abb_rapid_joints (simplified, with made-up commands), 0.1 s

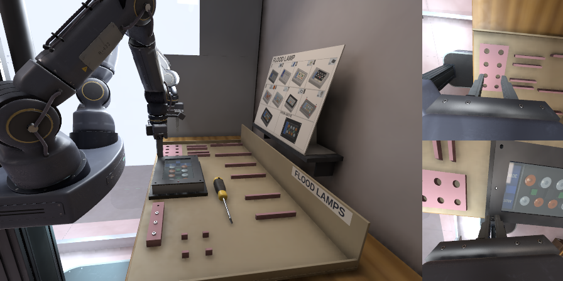R joints -42 55 13 105 -35 42 70, 298 115 69, -1 0 -100, 20 -98 0, 10. L joints 16 15 4 125 -32 41 -78, 341 293 119, -1 0 -100, 100 0 -1, 38. Torso joints 530. Base. Camera 369 -672 365, 15 94 -30, 99 -15 2
T_ROB_R: MoveAbsJ [-41.7,55.5,12.7,105.2,-35.4,42.3,70.1], v10, fine, tool0;
T_ROB_R: g_MoveTo 9.6;
T_ROB_L: MoveAbsJ [16.0,14.7,3.6,124.9,-32.5,41.0,-77.7], v10, fine, tool0;
T_ROB_L: g_MoveTo 38.4;
Set_torso [529.7];
Set_base [0.0,0.0,0.0];

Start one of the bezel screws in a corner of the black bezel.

T_ROB_R: g_MoveTo 22.1;
